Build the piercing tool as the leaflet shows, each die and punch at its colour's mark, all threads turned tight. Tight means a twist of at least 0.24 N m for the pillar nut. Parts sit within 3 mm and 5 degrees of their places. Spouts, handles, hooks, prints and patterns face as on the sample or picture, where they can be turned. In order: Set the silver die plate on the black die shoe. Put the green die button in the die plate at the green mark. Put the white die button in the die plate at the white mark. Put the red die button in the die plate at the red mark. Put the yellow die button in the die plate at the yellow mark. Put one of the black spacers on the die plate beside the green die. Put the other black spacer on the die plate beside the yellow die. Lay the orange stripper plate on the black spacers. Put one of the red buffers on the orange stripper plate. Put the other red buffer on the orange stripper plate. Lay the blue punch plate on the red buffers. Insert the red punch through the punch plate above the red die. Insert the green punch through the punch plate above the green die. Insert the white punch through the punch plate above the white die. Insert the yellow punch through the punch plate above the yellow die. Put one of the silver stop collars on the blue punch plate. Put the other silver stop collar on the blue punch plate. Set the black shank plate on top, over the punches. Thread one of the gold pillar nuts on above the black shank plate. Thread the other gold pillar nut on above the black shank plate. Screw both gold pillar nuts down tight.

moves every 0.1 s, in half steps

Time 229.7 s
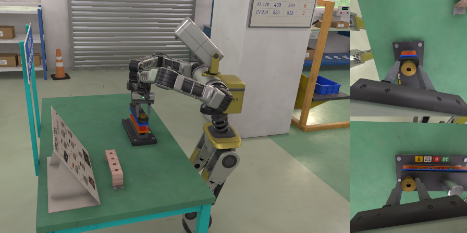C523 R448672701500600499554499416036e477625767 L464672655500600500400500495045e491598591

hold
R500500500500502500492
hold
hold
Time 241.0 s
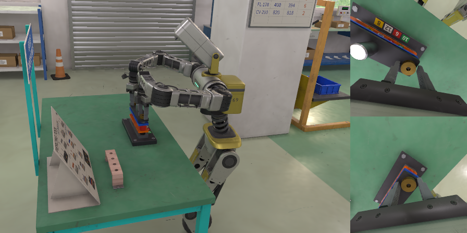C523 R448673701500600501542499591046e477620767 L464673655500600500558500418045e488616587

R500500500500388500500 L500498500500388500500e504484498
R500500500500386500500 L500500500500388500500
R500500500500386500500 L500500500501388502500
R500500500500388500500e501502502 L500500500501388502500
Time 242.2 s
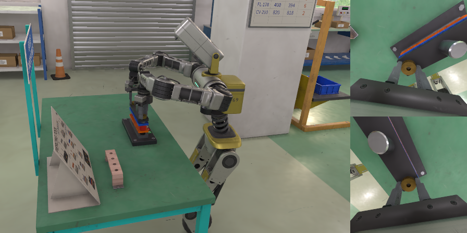C523 R448673701500600500400500493035e477622767 L464673655499600500543501590035e489609588

hold
R498500501500508500493 L499500498500508500492
R498500501500546500500 L499500498500548500500
R498500501500590500504 L499500498500590500500
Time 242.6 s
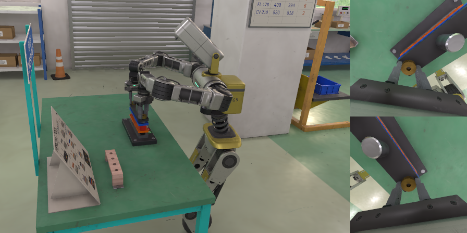C523 R448673701500600500401500515035e477622767 L464673655499600500563501578035e489610588

R498500501500610500500 L499500498500608500500
R498500501500614500500e500494500 L500500500500612500500
R498500501500616500500 L500500500500614500500
R498500501501616502500 L500500500500614500500
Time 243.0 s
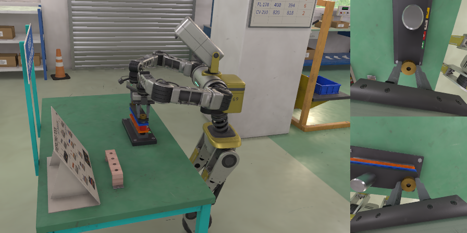C523 R448673701500600500444500583035e477622767 L463673655499600500600501506035e488613587

R498500501501616502500e502490499 L500500500500612500500
R498500501500614500500 L500500500500612500500
R498500501500614500500 L500500500500612500500e500506500
R498500501500614500500 L500500500500614500500
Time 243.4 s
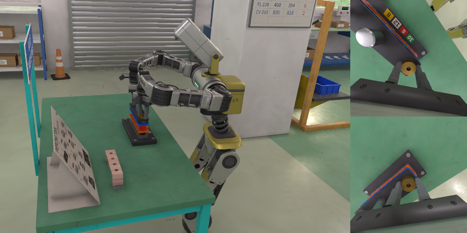C523 R448673701500600500524500597035e477620767 L463673655500600501572501430035e488616587

R498500501500616500500 L502500499500614500500
R498500501502616499500 L502500499500614500500
R500500500502616499500 L502500499500614500500
R498500501502608499500 L502500499500608500500
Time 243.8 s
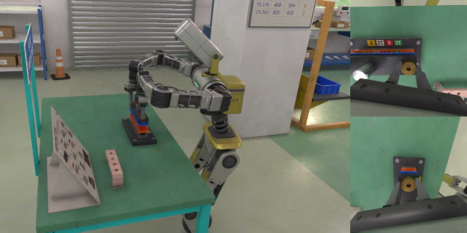C523 R448673702500600500587500549036e477620767 L463673655501600500499500400035e487618587

R500500500502572499500 L502500499500572500504
hold
R499500498502510499490
hold
R499500498500504500500 L501500497500506500500
hold
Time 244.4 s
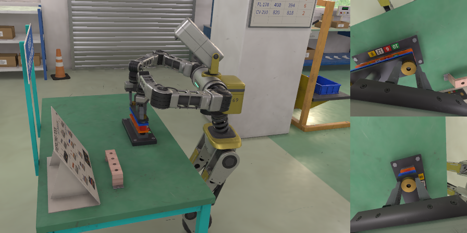C523 R448673702500600500595500530036e477620767 L463673655501600500479500402036e487619587

hold
hold
hold
R499500498500504500511 L501500497500504500511
hold
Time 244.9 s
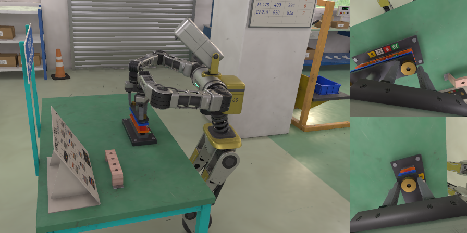C523 R448673701500600500596500529047e477620767 L464673655501600500478500402046e487619587

L500498500
hold
R501492502 L501492502
R501476502e503484501 L500478500
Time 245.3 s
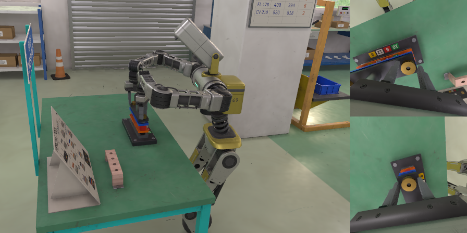C523 R448673701500600500596500528047e477620767 L464672655501600500477500403046e487619587

R500458518e513476514 L511460486
R500448551500498500500 L529448459
R500448580 L548448437500498500500
R501458595500498500500 L558460426499496498500
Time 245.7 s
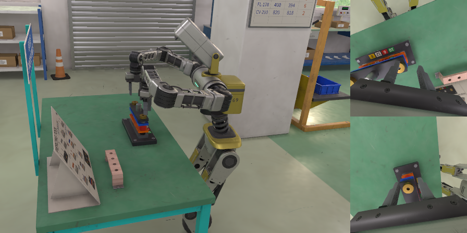C523 R448661714500600500596500529047e483616774 L471661645500600500478500402046e492614579

R501472586500498500523 L553472430499498498523e548484433
R501484562 L538482451
R499490534 L520492473499498498500
L508498489
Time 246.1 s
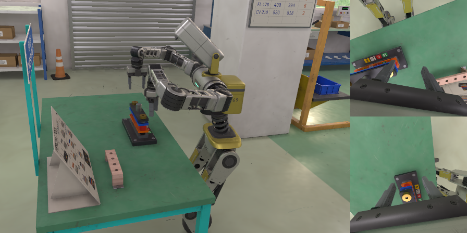C523 R448658725500600500595500530070e491617781 L478658636501600500479500402069e500612568

hold
R500500500 L500500500
hold
hold
